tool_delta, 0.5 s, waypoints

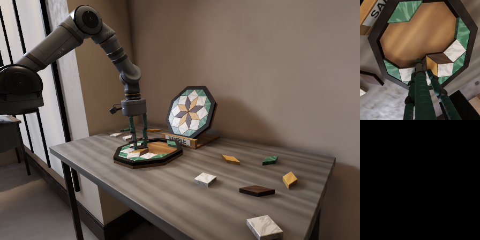R -200 275 837, 0 100 0, 72 0 -70, 41. Base. Camera 317, -1 21 98, 100 6 0

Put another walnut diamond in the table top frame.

R500500500500500500515
